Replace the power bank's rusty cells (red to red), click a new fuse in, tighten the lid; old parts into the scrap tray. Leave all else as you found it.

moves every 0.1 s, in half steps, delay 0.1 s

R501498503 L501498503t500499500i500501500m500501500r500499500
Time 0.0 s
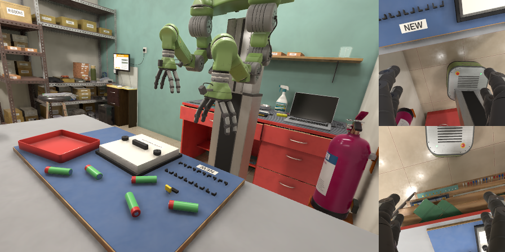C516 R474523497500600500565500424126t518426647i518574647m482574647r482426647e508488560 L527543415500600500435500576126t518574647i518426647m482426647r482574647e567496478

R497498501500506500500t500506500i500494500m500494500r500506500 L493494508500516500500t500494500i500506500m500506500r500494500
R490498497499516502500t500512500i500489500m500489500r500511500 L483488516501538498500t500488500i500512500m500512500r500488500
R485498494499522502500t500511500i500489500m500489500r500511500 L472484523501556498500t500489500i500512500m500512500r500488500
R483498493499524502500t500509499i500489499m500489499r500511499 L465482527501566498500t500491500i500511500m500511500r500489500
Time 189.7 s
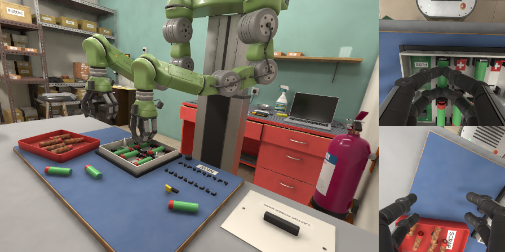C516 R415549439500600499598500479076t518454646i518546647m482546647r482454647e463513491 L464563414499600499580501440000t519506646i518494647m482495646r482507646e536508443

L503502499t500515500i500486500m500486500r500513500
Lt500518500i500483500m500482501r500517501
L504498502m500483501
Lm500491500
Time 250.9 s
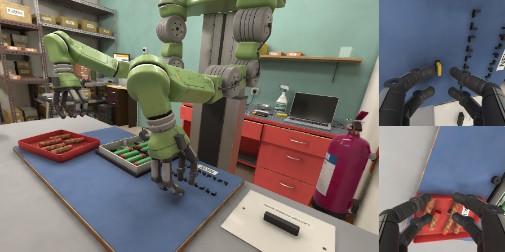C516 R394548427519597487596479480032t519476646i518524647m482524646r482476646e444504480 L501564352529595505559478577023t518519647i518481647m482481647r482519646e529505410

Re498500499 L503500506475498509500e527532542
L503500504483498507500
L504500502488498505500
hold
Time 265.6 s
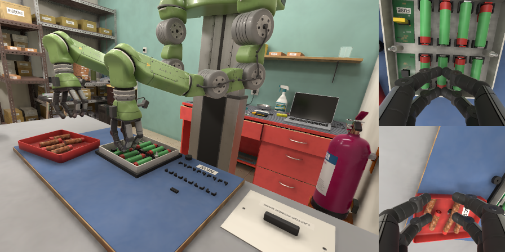C516 R394548427519597487596479480032t519476646i518524647m482524646r482476646e444504480 L457560390504600505581500441000t518506646i518494647m482493646r482506646e522508426

L504514502
L504512502500500500500
L503516504m500503499r500497499
L504520505t500498499
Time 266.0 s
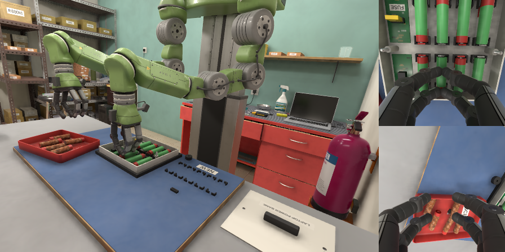C516 R394548428518597487596479480032t519476646i518524647m482524646r482476646e444504480 L457562390503600504580500440000t518506646i518493646m482492646r482505645e522510425

L506520506
L506524506
L506526506
hold
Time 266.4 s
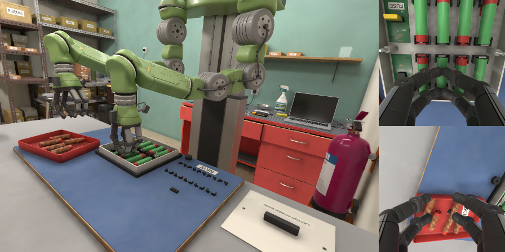C516 R394547428518597486596479480032t519476646i518524647m482524646r482476646e444504480 L457563390502600503580500440000t518507646i518494646m482492646r482506645e522510426

L507526504i500503499
Lm500504499r500496500
hold
Lr500495500
Lr500496500
L506514506t500504500i500497500m500499500r500501501
L506500506t500513500i500487501m500490501r500511502
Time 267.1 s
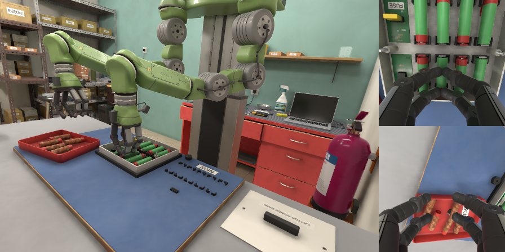C516 R394548428518597486596479480032t519476646i518524647m482524646r482476646e443504480 L457563390502600503580500440000t518507646i518494646m482492646r482506645e522511426

L506486506t500519500i500480501m500484501r500518502
L509470505m500485501r500518501
L521454495500506500500i500490500r500511500
L538450484500516500500t500502500
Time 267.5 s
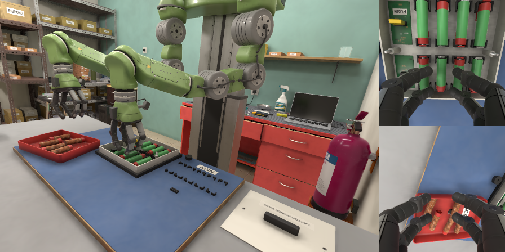C516 R394548427519597487596479480032t519476646i518524647m482524646r482476646e444504480 L457560391503600504580500440030t518523646i518478647m482480647r482520647e522509426

L561468467500526500500
L581488455500536500500i500501500
L591498449500542500500t500499500i500501500
L594500448499542502500
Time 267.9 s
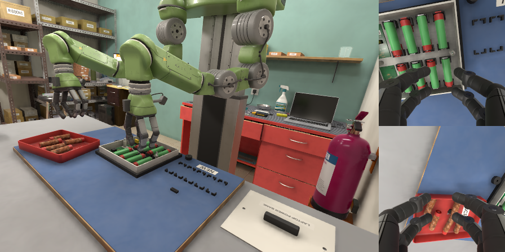C516 R394548428519597487596479480032t519476646i518524647m482524646r482476646e444504480 L472553383503600503565501424035t518526646i518475647m482475647r482525646e529507426

Re498502499 L594500448497542501500e544504503
L594500448498542499500t500499500i500501500r500499500
L594500448498542499500
Re498504499 L594502448500542500500e529510497
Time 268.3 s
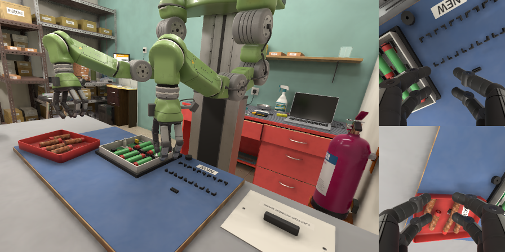C516 R394548428519597487596479480032t519476646i518524647m482524646r482476646e444504480 L492553372503600502538501407033t518525646i518475647m482475647r482524646e539509427

L594500448500542500500e525508495
L594500448498542499500e522506494
L594500448498542499500e521502491
L594498448497544501500e519500485
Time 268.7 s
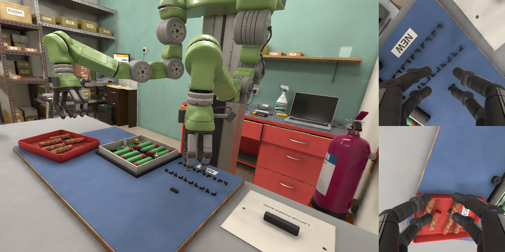C516 R394548427519597487596479480032t519476646i518524647m482524646r482476646e443505480 L512554360502600501507501400032t518524646i518476647m482475647r482524646e545511426

L593498450499544502500
L593500450500542500500
L594500448498542499500e515504467
L592500447498542499500e517500464
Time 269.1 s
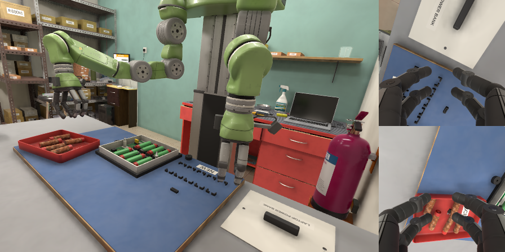C516 R394548427519597487596479480032t519476646i518524647m482524646r482476646e443505480 L532554349501600501476501403032t518524646i518476647m482475647r482524646e549512422

Re498500499 L592500447500542500500e521504457
L590502451500542500500
L575516458498536499500
L555532470498526499500
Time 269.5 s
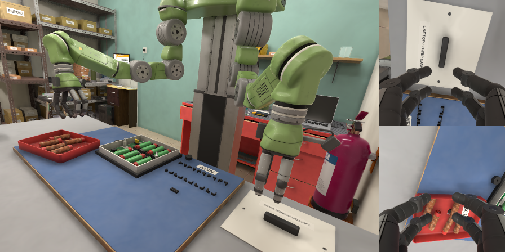C516 R394548427518597487596479480032t519476646i518524647m482524646r482476646e443505480 L551554338500600501447501415032t518524646i518476647m482475647r482524646e553513413

L529544484498514499500
L510546494
L502530501
hold
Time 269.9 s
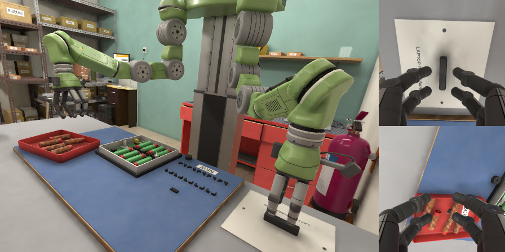C516 R394548427518597487596479480032t519476646i518524647m482524646r482476646e443505480 L557564335500600501440501420032t518524646i518476647m482475647r482524646e556518409

hold
hold
hold
L499498502
L497498501
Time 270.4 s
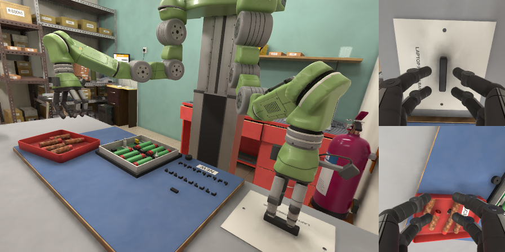C516 R394548427518597487596479480032t519476646i518524647m482524646r482476646e443505480 L557564335501600500440500420032t518524646i518476647m482475647r482524646e556519410

hold
hold
hold
R533504511499512502500t500498500i500502500m500502500r500498500 L501510503
R565510519501526503500 L502522501500502500500
